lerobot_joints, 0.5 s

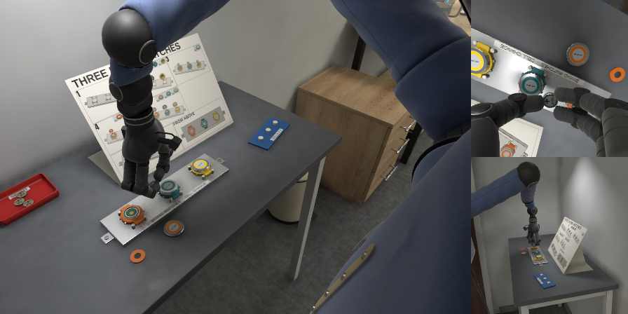R joints 118 20 -112 118 -68 18 76, 624 5 955, 0 -1 -100, -36 93 -1, 13, tips 0 -19 159, 15 16 160, -15 17 161. Torso joints 608. Base. Camera 109 281 1511, 51 -56 -65, -74 -68 0
{"j1.pos": 118.2, "j2.pos": 19.9, "j3.pos": -111.9, "j4.pos": 118.5, "j5.pos": -67.9, "j6.pos": 17.6, "j7.pos": 75.8, "grip.pos": 8, "thumb_x.pos": 0.0, "thumb_y.pos": -18.9, "thumb_z.pos": 159.0, "index_x.pos": 15.2, "index_y.pos": 15.6, "index_z.pos": 160.1, "middle_x.pos": -15.2, "middle_y.pos": 16.8, "middle_z.pos": 160.5, "t1.pos": 608.1, "forward.pos": 0.0, "left.pos": 0.0, "turn_left.pos": 0.0}

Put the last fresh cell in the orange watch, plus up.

{"j1.pos": 114.7, "j2.pos": 13.7, "j3.pos": -109.5, "j4.pos": 113.9, "j5.pos": -68.2, "j6.pos": 16.2, "j7.pos": 94.1, "grip.pos": 0, "thumb_x.pos": 0.0, "thumb_y.pos": -13.8, "thumb_z.pos": 156.5, "index_x.pos": 15.2, "index_y.pos": 12.1, "index_z.pos": 158.6, "middle_x.pos": -15.2, "middle_y.pos": 12.1, "middle_z.pos": 158.5, "t1.pos": 607.9, "forward.pos": 0.1, "left.pos": 0.1, "turn_left.pos": 0.0}
